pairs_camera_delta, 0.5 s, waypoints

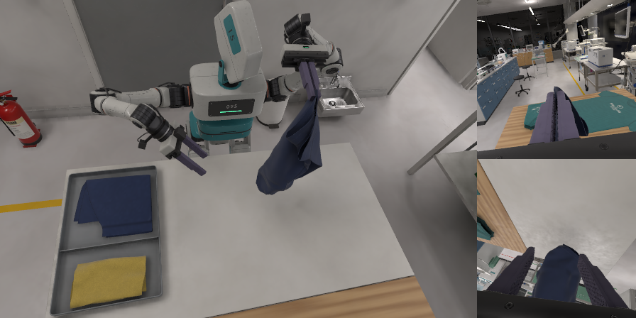R -127 14 1023, 63 56 54, -2 -68 73, 76. L 206 -173 788, 10 90 -42, -99 4 -16, 5. Base. Camera 1194, 11 -55 -83

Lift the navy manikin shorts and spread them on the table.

R: position x=+19 y=-53 z=-68 rotation rx=+5.9 ry=+22.7 rz=-13.9 grip=+8 | L: position x=+0 y=+0 z=+0 rotation rx=-0.1 ry=+0.0 rz=-0.1 grip=-1 | base forward=+0 left=+0 turn_left=+0.0
